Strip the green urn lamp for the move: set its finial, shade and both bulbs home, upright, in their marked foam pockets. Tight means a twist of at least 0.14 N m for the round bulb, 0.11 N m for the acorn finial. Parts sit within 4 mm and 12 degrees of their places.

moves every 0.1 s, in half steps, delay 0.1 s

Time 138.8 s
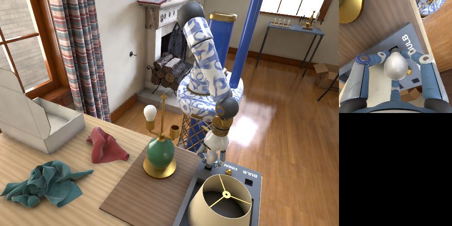C535 R553652388499600500600501508029t500478646i520512647m481511646e521534437

R500510500t500501500
R500508500t500499500
R500506500
R500506500t500501500m501499500
R500506500t500501500m499500500
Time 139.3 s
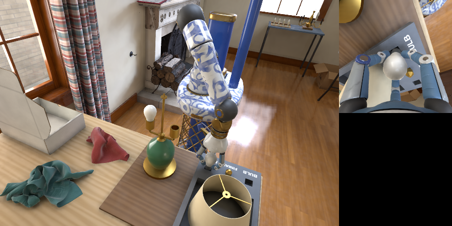C535 R553654388499600500600501508030t500476646i520511647m480512647e522535436

R500506500t500500499
R500504500t500501500m501500500
Rt500499500m500500499
hold
hold
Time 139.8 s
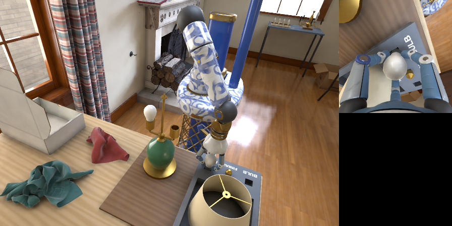C535 R553656388499600500600501508031t500476646i520511647m480512646e522536436

R500502500
R500506500t500501500
R500508500m501499500
R500508500t500502500i499499499m502499500
R500510502
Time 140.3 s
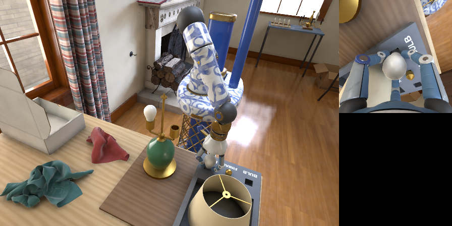C535 R553657388499600500600501508030t500477646i520511647m480511646e522536435

R500510502
R500506500i499500500
hold
R500500500
hold
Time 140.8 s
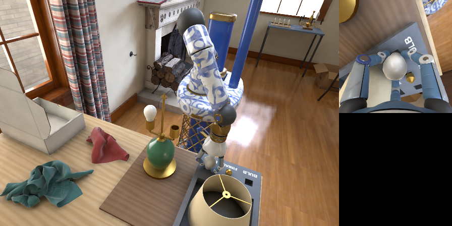C535 R553659388499600500600501508029t500478647i520511646m481511646e522537434

Ri500500501
Ri500501500m501500500
R500498500i500500499m501500500
Rt500499500i501501500m499500500
R500496500t500498500i502501500m498501500
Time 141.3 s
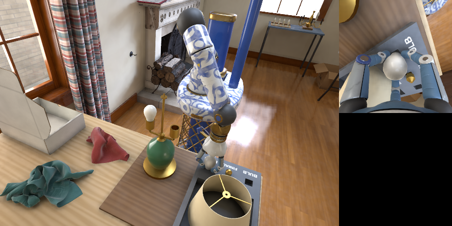C535 R553659388499600500600501508030t500478647i520512646m480512646e522537434

R500496500500498500500t500497500i503501500m497501500
Rt500496500i503502500m497502500
R500490500t500491500i507504500m493504500
R500474500t500487500i511507500m488507500
R500454502t500489500m490506500
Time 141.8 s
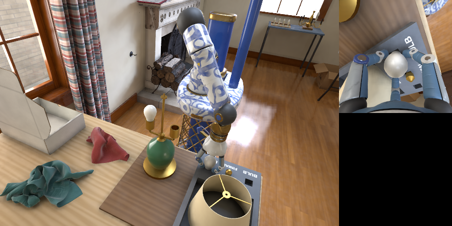C535 R553656388499600500600501509048t500467647i527516646m473516646e522536436

R500432502
R493420507492506499500e495450554
R485418517479518496500
R471420533471528495500
R458422550471536495500
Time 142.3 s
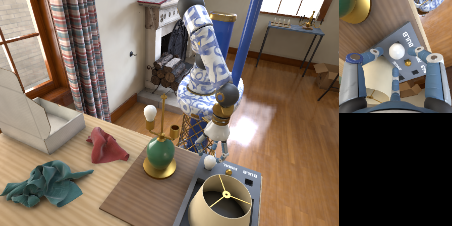C535 R550635391500599486600500497062t500461647i533520646m466519646e523519454

R448424560477538494500
R440428565485540495500
R440436561493538497500
R443442555502534498500e605470577
R444448550506532497500e647484541
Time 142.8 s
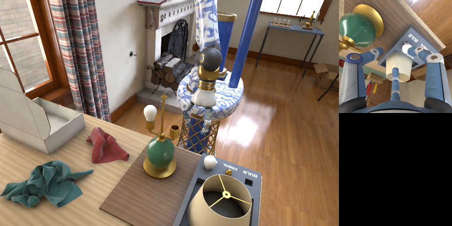C535 R536619405495596474594495466062t500461647i533520646m466519646e543504484

R438446550503534495500e649498518
R431436545501538494500e606506512
R421432536499538492500
R415434527498538490500
R409436514495538485500
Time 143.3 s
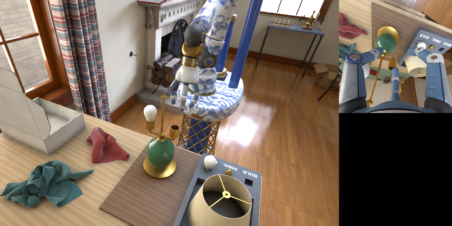C535 R517603417492597477577491436062t500461647i533520646m466519646e566505488

R407436500490538479500
R408438486487536474500
R412442475488534468500
R421452467489528463500
R438466468490522465500
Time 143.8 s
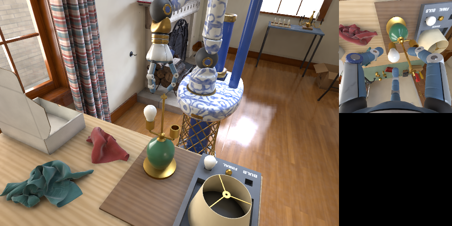C535 R494587414507595469547470417062t500461647i533520646m466519646e541504489

R466482480494512479500
hold
R500498498
hold
R500504498t500503500i498499500m502499500
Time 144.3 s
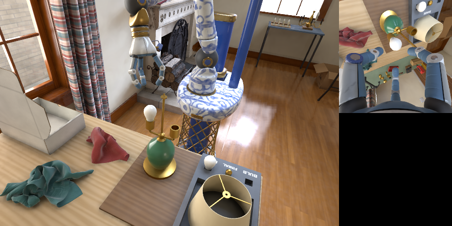C535 R488583410517592465536461415062t500461647i533520646m466519646e532506489

R506528489i497498500m503498500
R512554476500502502500t500508498i490494498m510494498
R515574467t500502500i499499500m501499500e462512492
R514582465e454516490
R511572472498502502500m497502501e459516487
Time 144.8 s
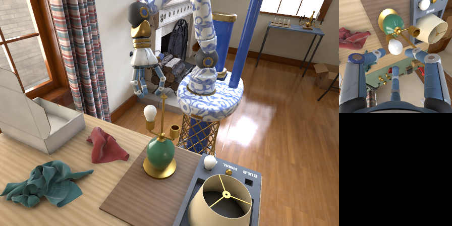C535 R490595405516592465536462415050t500466646i528517646m472516646e524509487

R509552480t500499500
R506526491
hold
R500500500
hold
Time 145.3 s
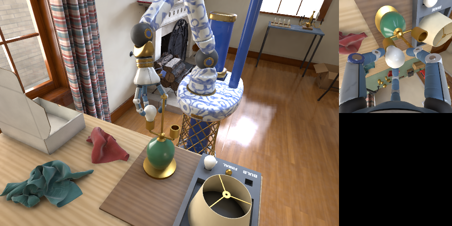C535 R492605401515592465536462415055t500465646i531518646m469518647e520510485

Rt500502500i498499500m502499500
Rt500508500i493496500m507496500
R498500500t500501500i499499500m502499500
R498502500500498500500t500506499i492495498m508495498
R500502500t500511496i487492495m514492494
Rt500516495i480489492m519489492
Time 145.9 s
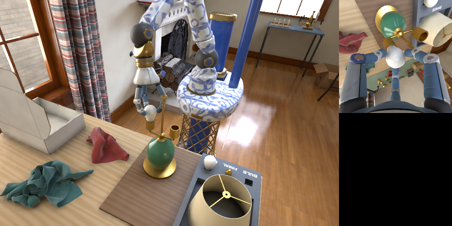C535 R492605401515592465536462415042t500471646i526515646m475514646e520510485

R500500500500492500500
R498500498500454500500t500514495
R495500497502412500500i483489492
R493500495500394500500i486488493m520493492
R493502495500390500500i486487493
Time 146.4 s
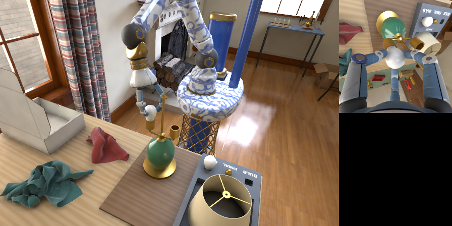C535 R492605401530593477574462445041t500472646i524515646m475513646e507517483

R495502493500388500500
R497502492500388500500
R499500494500390500500
R499500494500398500500i483488492
R499500496500436500500
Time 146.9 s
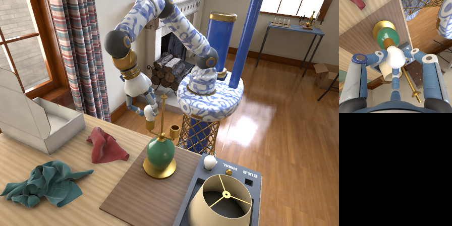C535 R491605400536593513586462533041t500472646i525515646m476514646e494532468

R500500500500476500500
R498500500
hold
Rt500509497i487491495m514493495
Rt500503499i495497499m505497499
Rt500499500i501500500m499500500
Rt500499500i501500500m499500500
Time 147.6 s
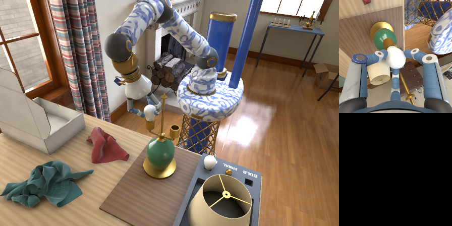C535 R491605400534593516582462543042t500472646i525516646m475515646e494534466

R500498502500510502500t500498500i502500500m499500500
R501498504500550502500t500498500
R499500506500594500500
R499498508498614500500
R501498508498618500500t500499500m500500499
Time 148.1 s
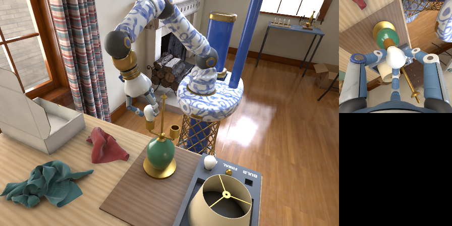C535 R491605401538593500593462501047t500469646i527516647m473516646e498526476

R503498508500618500500
R505498505500616498500
R507498503498616500500
R505498503498608500500t500499500i501501500m499501501
R503498504500568500500
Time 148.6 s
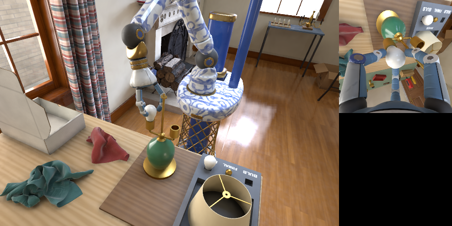C535 R492605401518593467544462419047t500468646i527516647m473516646e520510485

Rm499501501
R500500500500504500500i501500500m499500500
Rt500499501
hold
R498500498500498500500
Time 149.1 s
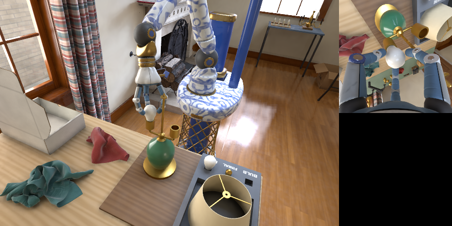C535 R492605401511592463526462411050t500467646i528517647m471516646e524509485

hold
Rt500506500i496497500m504498500
hold
R500498500500498500500i496497500
Rt500503499i498499499
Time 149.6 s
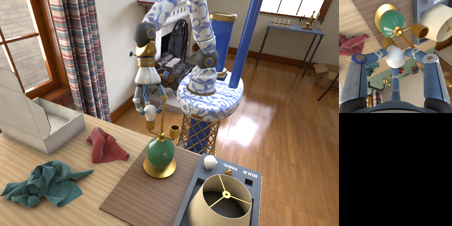C535 R491605401511592464527462412044t500470647i526515647m474515646e523509485

R498498498500472500500t500506497i494496497m505497498
R495500497500428500500t500510497i490494496m509495497e427532501
R493500495500396500500t500511496i490494496m510495496
R493498495500384500500
R497498492500382500500t500509497
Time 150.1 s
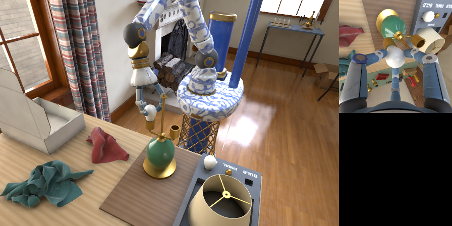C535 R491604401529593475570462440041t500471647i525515646m476514646e506518483

R497498492500382500500
R499498492502382500500
R501498492502382500500
R501498494500410500500
R501498496500456500500
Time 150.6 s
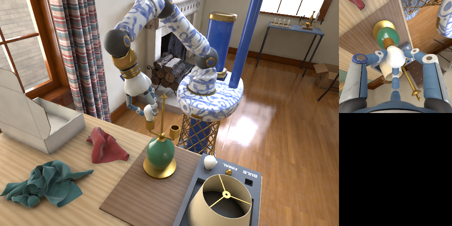C535 R491604400535593515584462538041t500472646i525516646m476515646e494533468

R502496498500488500500i490492496m509494496
R500498500
R500498500
R500500500
hold
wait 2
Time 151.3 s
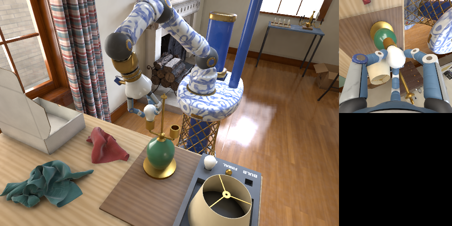C535 R492604400534593516582462543042t500471647i525515646m476515646e494534466

R500498500t500505498i494495498m505496498
Rt500501500i499499500m501499500
R500498498500502500500t500499500i501500500m499500500
R500498500500510500500t500499500i501501500m499501500
R498498502500548500500t500498500i501501500m498501500
R499500506500592500500t500498500i501501500m498501500
R500500510498612500500m499501500
R501498508498616500500t500498500
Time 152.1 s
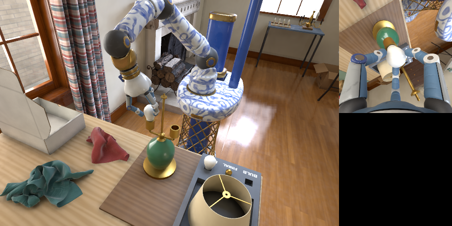C535 R491604400538593500593462501048t500468647i528517647m473516646e498526476

R503498508500616500500m499500500
R503500508500616500500i501500500
R503500506500618500500m498500501
R505498503500608500500
R502498502500568500500m499501500
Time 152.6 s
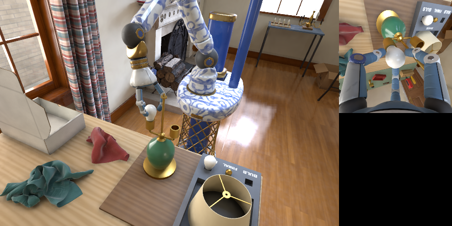C535 R491605401518593467544462419050t500467647i529517647m472516647e520510485

R500498500498526500500
R498500500
hold
Rt500504500i497498500m502499500
Rt500506500i496497500m504498500
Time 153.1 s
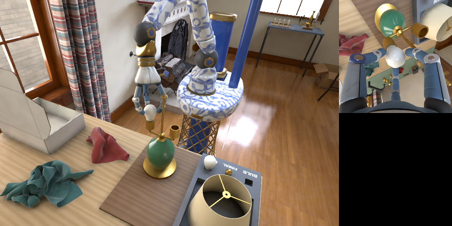C535 R492604401511592463527462412050t500468647i528517647m471517646e523509485

R500500500502498500500i496497500
Rt500500499i499500500m504498501
R500500500500490500500t500504498i496498498m502499499
R500500500500450500500t500508498i492495497m506496498
R497500496500408500500t500511497i489492496m509494496
